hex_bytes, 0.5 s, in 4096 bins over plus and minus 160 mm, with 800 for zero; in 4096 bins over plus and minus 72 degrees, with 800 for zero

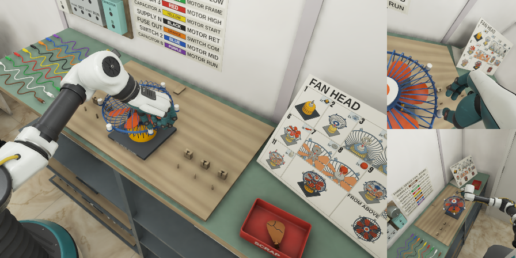R -89 566 555, 0 100 0, 99 0 16, 22, tips 15 28 124, 24 65 125, 7 65 125, -10 40 66, -21 40 59. Base. Camera 731, 1 72 69, 100 -1 0

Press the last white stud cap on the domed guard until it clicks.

8168147677FD8097FBC4D800800800800800800800800800800800800800800800800800800
